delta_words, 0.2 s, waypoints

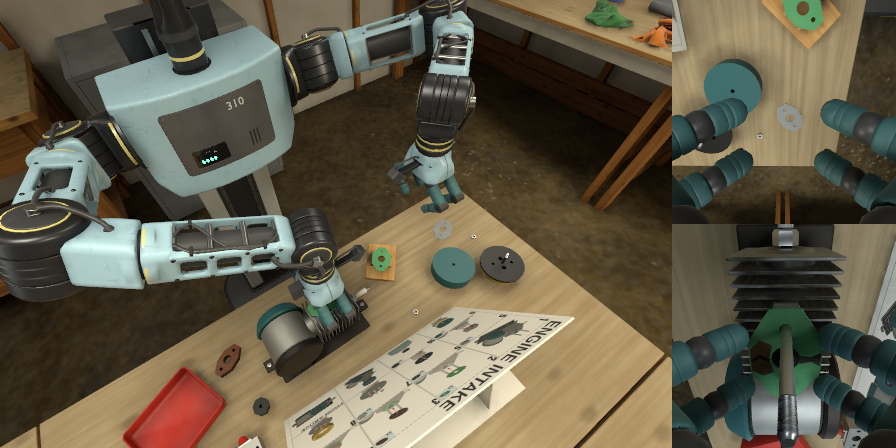R -64 605 269, -1 100 0, 55 0 -84, 37, tips 19 -27 111, 19 27 111, -19 27 111, -19 -27 111. L 134 508 440, -1 100 0, -54 0 84, 40, tips 18 28 112, 19 -28 112, -19 -28 112, -19 28 112. Base. Camera 723, -5 79 61, 100 7 0

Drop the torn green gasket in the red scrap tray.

R right 0 tipaway 0 close 7t500506498i500497498m500497498r500503498 L right 0t500500500i500501500m500500500r500500500 B500500500
